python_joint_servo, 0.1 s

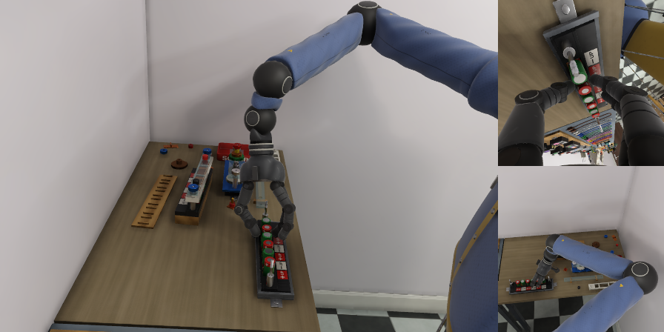R joints 103 34 -109 118 -57 23 -10, 577 -10 49, -30 32 -90, -95 -16 26, 36, tips 0 -22 176, 15 23 178, -15 50 178. Torso joints 591. Base. Camera 265 726 611, 40 -80 -45, -87 -48 8
arm.servo_j([1.791, 0.593, -1.904, 2.064, -0.997, 0.397, -0.167])
arm.gripper.move(0.036)
arm.move_thumb(0.000, -0.022, 0.176)
arm.move_index(0.015, 0.023, 0.178)
arm.move_middle(-0.015, 0.050, 0.178)
torso.move(0.591)
base.move(0.000, 0.000, 0.000)

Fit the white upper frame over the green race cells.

arm.servo_j([1.796, 0.592, -1.905, 2.064, -0.996, 0.400, -0.164])
arm.gripper.move(0.040)
arm.move_thumb(0.000, -0.030, 0.174)
arm.move_index(0.015, 0.030, 0.172)
arm.move_middle(-0.015, 0.046, 0.175)
torso.move(0.592)
